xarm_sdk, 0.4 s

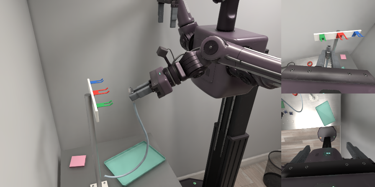R 303 -53 717, 0 0 -100, 0 -100 0, 110. L 516 191 538, 84 -24 -49, -28 -96 0, 15. Camera 681 772 862, -27 -84 -47, -95 31 0
right.set_servo_cartesian([302.9, -52.6, 716.5, 179.9, 0.1, 0.0])
right.set_gripper_position(850)
left.set_servo_cartesian([515.5, 191.0, 538.2, 179.9, -61.0, -16.1])
left.set_gripper_position(119)

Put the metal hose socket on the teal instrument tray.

right.set_servo_cartesian([303.0, -52.8, 699.8, 180.0, 0.1, 0.0])
left.set_servo_cartesian([515.4, 190.7, 521.1, 180.0, -61.0, -16.1])
left.set_gripper_position(2)
